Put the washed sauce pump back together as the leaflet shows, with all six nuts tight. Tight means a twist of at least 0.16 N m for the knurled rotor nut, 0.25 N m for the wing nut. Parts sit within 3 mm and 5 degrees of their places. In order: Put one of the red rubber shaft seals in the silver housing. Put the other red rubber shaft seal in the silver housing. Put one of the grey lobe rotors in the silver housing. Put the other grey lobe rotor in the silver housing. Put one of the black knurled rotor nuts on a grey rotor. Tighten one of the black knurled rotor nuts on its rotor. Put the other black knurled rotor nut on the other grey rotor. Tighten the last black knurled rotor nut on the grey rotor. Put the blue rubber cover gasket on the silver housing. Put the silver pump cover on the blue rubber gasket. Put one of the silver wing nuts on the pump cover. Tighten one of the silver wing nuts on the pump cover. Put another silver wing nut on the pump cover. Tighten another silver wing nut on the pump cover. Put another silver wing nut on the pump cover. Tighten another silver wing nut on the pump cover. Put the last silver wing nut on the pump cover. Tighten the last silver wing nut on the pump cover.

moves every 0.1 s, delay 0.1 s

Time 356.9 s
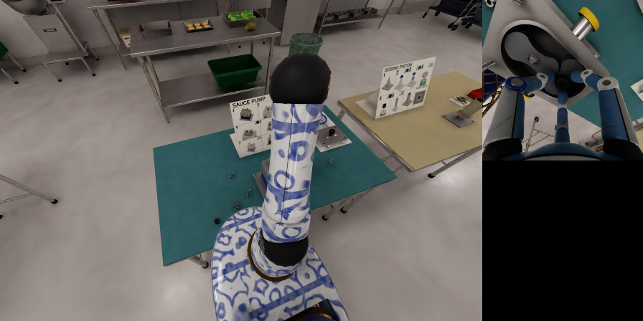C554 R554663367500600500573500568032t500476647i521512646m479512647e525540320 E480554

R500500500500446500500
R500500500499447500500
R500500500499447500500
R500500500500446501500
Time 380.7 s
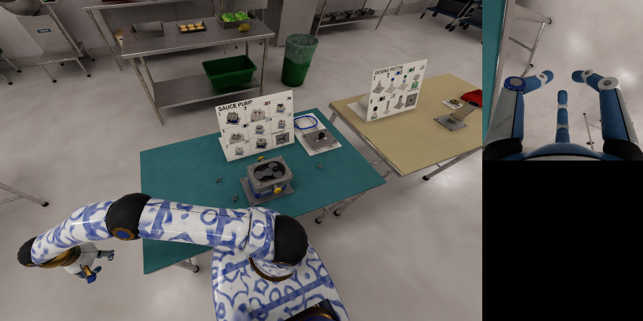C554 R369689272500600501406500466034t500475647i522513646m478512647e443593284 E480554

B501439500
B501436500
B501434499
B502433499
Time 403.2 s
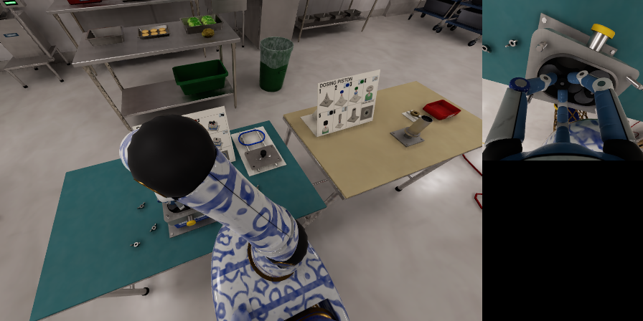C554 R437663320500600500600500499021t500482646i516509646m483509646e478542283 E480554

R501499499500554500500
R500499499501541500500e490506480
R500499500500519499500
Rt500508496i490495495m510495495
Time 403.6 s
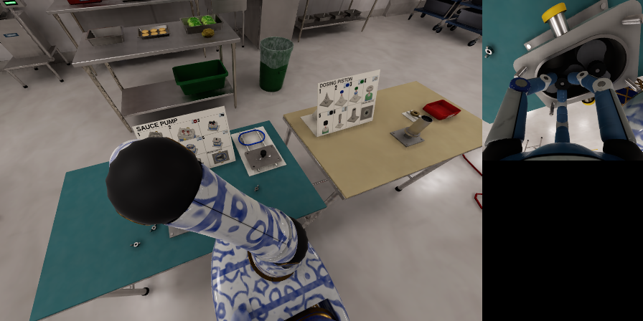C554 R437663320500600500577500436021t500481646i516509646m483508646e474544276 E480554

R500499500500500500500
hold
hold
Rt500504499i495497498m505497498e499501497
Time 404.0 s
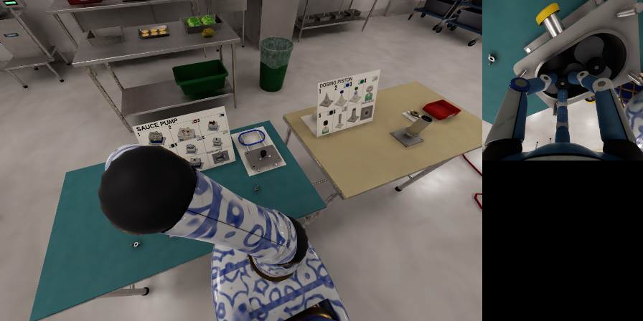C554 R437663320500600500576500435021t500482646i516509646m484509646e474544275 E480554

R500499499500496500500t500501500i499500500m501500500e498502494
R500499499500476500500t500499500i501500500m499500500e501500500
R500500500500456500500t500499500i501501500m498501500
R500500500500448500500t500498499i502500499
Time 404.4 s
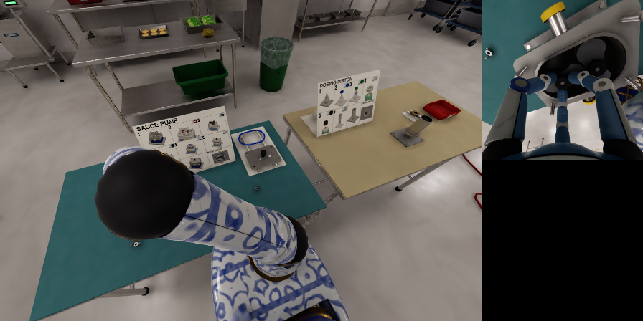C554 R437663320500600500590500457024t500480647i517511647m483509646e475544276 E480554

R500500500500446500500t500497500i503500500m497502500
R500500500499446500500t500497500i503500500
R501500500499447500500t500499500
R500500501500446500500
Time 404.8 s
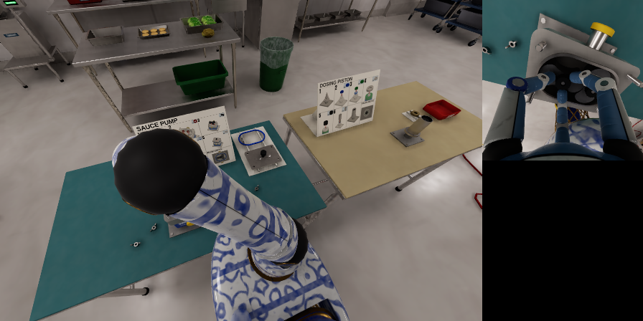C554 R437663320500600500593500537029t500477646i519511647m480511646e478541283 E480554

R500500501500446500500i501501500
R500500500499447500500
R501500500499447500500t500499500
R500500500500446500500
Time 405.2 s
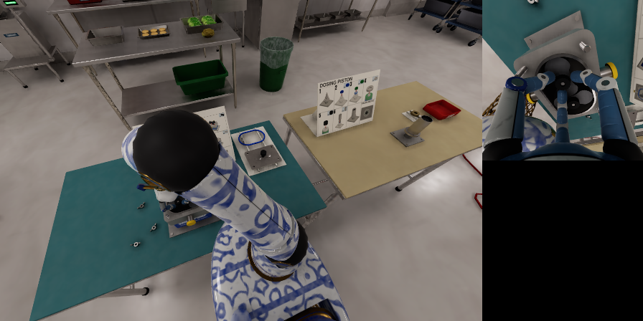C554 R437663320500600500535500594030t500477646i521512647m480511646e482540288 E480554

R500500500500446500500
R500500500499447500500m500501500
R500500499499446500500i501495499
R499499497499446500500i502493500
